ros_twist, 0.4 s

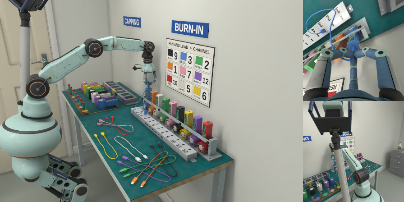R 635 -54 188, 0 -5 -100, 86 50 -2, 1, tips 0 -8 133, 9 6 132, -5 4 132. Base. Camera -102 -1432 683, 45 82 -37, 88 -48 -1

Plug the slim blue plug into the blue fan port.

twist: {linear: {x: -0.002, y: 0.001, z: 0.014}, angular: {x: 0.00, y: 0.00, z: 0.00}}
gripper: {position: 0.027}
thumb: {thumb_x: 0.000, thumb_y: -0.050, thumb_z: 0.007}
index: {index_x: 0.040, index_y: 0.024, index_z: 0.010}
middle: {middle_x: -0.045, middle_y: 0.028, middle_z: 0.009}
cmd_vel: {linear: {x: 0.000, y: 0.000}, angular: {z: 0.000}}
